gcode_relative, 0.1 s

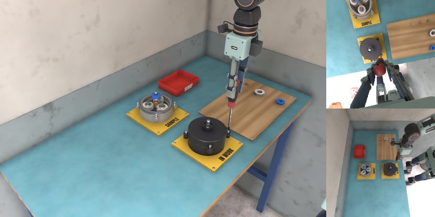R 445 38 1100, 0 0 -100, 6 -100 0, 32. Base. Camera 83 720 1583, 56 -57 -60, -72 -70 -1

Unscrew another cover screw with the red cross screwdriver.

G91 G1 X0.2 Y-0.4 Z-0.3 A0.0 B0.0 C-12.2 S0.2
